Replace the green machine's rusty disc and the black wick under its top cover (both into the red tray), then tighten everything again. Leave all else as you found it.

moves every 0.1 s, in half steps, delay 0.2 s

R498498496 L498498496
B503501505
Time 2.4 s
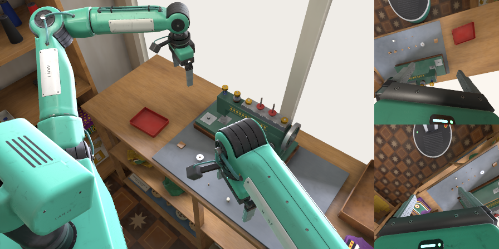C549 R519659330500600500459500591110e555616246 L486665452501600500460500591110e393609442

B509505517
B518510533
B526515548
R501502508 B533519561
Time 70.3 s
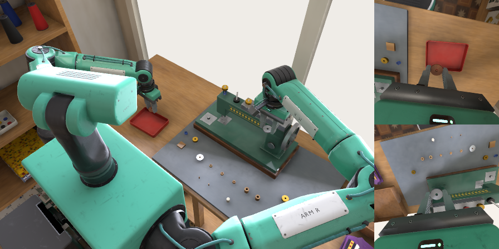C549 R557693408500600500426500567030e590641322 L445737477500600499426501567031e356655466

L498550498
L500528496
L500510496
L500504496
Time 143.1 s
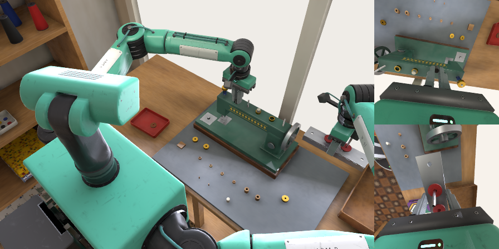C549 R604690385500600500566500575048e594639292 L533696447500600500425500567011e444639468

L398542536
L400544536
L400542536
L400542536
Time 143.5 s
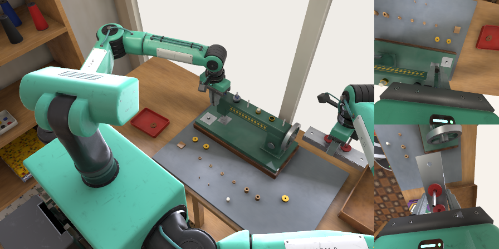C549 R604690385500600500566500575048e594640292 L512706455500600500425500567011e424643475

L399542534e406518505
L399544534e407516501
Re501500506 L401542536
L400544536e410522490
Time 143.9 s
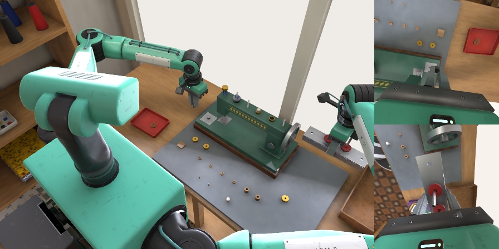C549 R604690385500600500566500575048e594640292 L492715463500600500425500566011e403648477

R498500498 L399546534e412522484
L403538536e413514482
L400544536e413516478
L399542534
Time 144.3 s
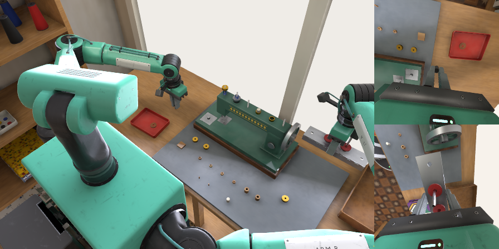C549 R604690385500600500566500575048e594639293 L472725471500600500425500566011e382652475

L399542534
L401542534
L401544536
L407544533
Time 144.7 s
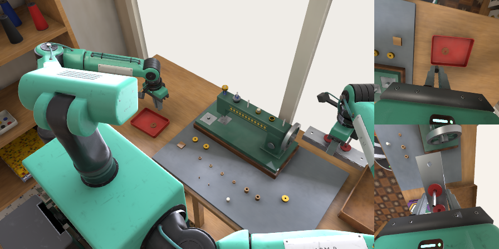C549 R604690385500600500566500575048e594640293 L451734479500600500425500566011e363655469

L424548525
L450552516
L477542507
L492526501
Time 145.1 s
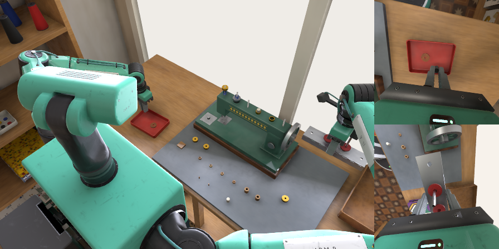C549 R604690385500600500566500575048e594640293 L434744485500600500425500566011e350657462

L500510498
L500504498
hold
hold
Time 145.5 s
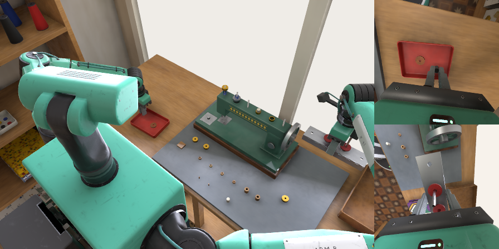C549 R604690386500600500566500575048e594640293 L432749486500600500425500566011e349658462

hold
hold
hold
L504496496
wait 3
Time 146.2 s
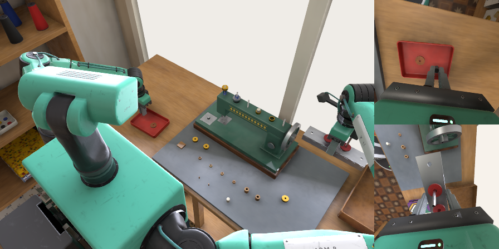C549 R604690385500600500566500575048e594640293 L432750486500600500425500566011e349658462

L505504493e513496509
L509514489
L507532491
L501546494
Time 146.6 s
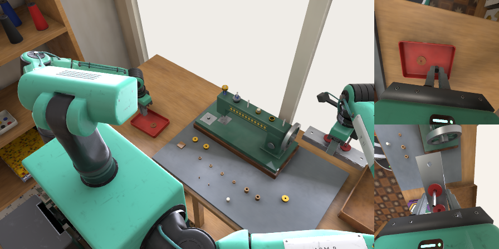C549 R604690385500600500566500575048e594640293 L433750485500600500425500566011e350658462

L500542496
L500528498
L500516498
L498508498
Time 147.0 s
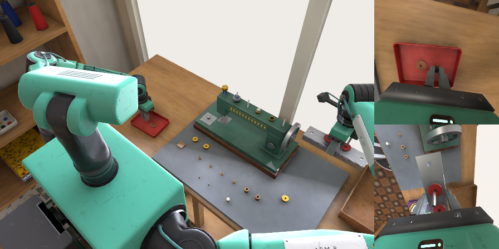C549 R604690386500600500566500575048e594640293 L434759484500600500425500566011e353660464

L498504498
hold
hold
hold
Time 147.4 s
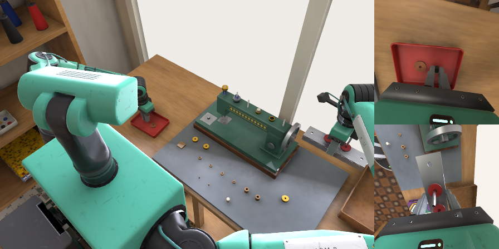C549 R604690385500600500566500575048e594640293 L434760484500600500425500566011e354661465

L498502498500500500519
hold
hold
hold
L500494498
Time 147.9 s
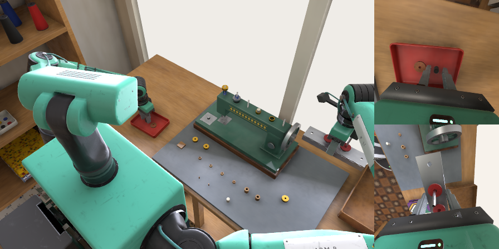C549 R604690385500600500566500575048e594640293 L434761485500600500425500566030e354661465

L500486498
L500476498
L498466498
L505452491
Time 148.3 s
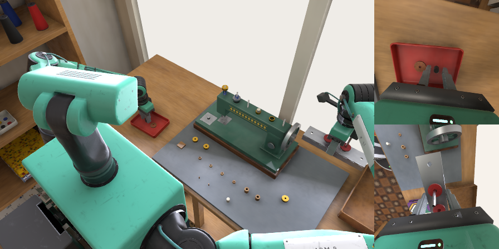C549 R604690385500600500566500575048e594640293 L434760484500600500425500566030e354661464

L518436478
L535440456
L556464431e537492522
L569486415
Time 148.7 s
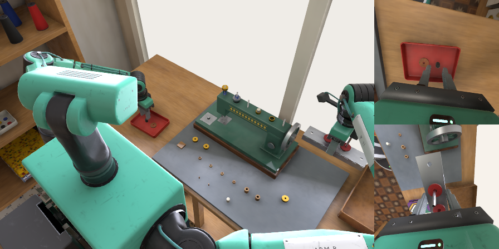C549 R604690385500600500566500575048e594640293 L436751483500600500425500566030e352659463

L574494411
L574496409
L572496411e589508534
L572494411
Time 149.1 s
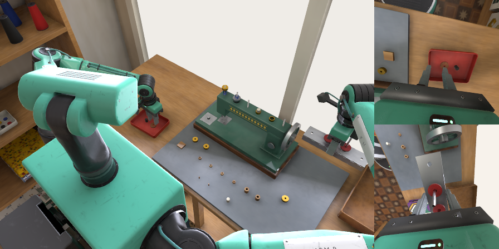C549 R604690385500600500566500575048e594640293 L449746467500600501425500566030e361659468

L572494411
L572496409
L572496411
L572496411e614518511
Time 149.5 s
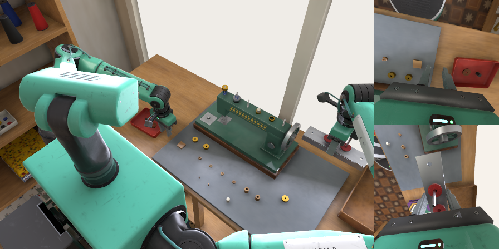C549 R604690385500600500566500575048e594640293 L464745449500600501425500566030e379661474

L572496409e621514504
L572496411
L572496411
L572494411
